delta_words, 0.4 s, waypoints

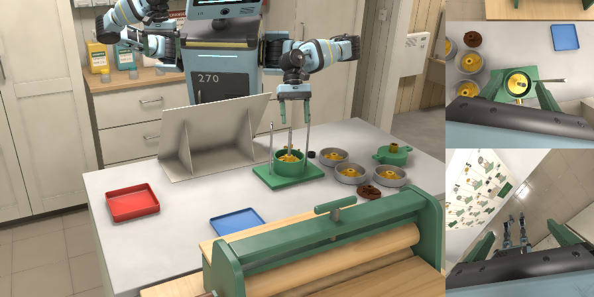R -233 396 1590, 0 100 0, -98 0 18, 110. L 240 576 1354, 3 86 -51, -100 -2 -9, 68. Base. Camera 794, -1 45 89, 100 2 0

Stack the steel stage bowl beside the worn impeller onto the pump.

R right 0 L right 62 up 32 near 11 ccw 6 B500500500
